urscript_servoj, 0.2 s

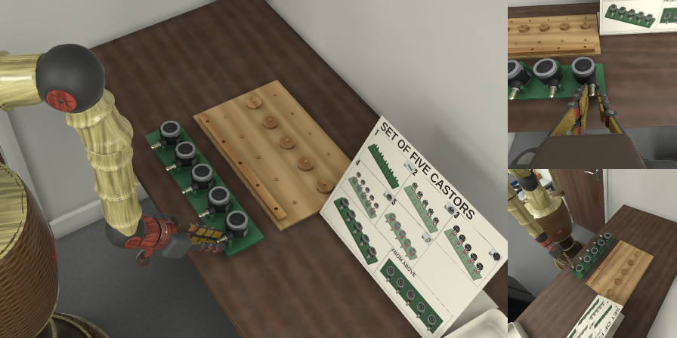R joints 20 28 42 111 -37 -46 -1, 562 -66 40, 67 21 -71, 31 -95 0, 19. Torso joints 266. Base. Camera 432 -1048 1491, 14 62 -77, 97 -23 -1
servoj([0.3523, 0.4922, 0.7261, 1.9426, -0.6480, -0.8048, -0.0208])
rq_move(218)
set_torso([0.266])
set_base([0.000, 0.000, 0.0000])

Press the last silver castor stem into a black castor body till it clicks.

servoj([0.3523, 0.4911, 0.7260, 1.9434, -0.6481, -0.8048, -0.0207])
rq_move(208)
set_base([0.000, 0.000, 0.0001])
